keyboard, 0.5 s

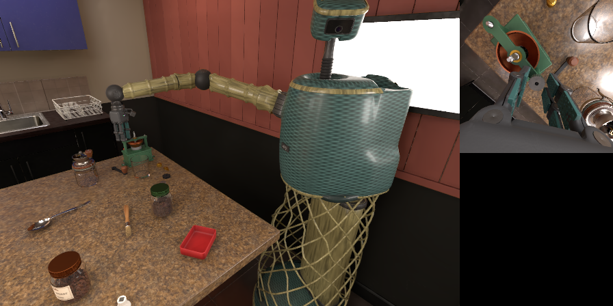R -578 469 1252, 0 100 0, -22 0 -98, 35. Base. Camera 637, 0 41 91, 100 0 0

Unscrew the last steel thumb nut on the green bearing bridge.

> e56
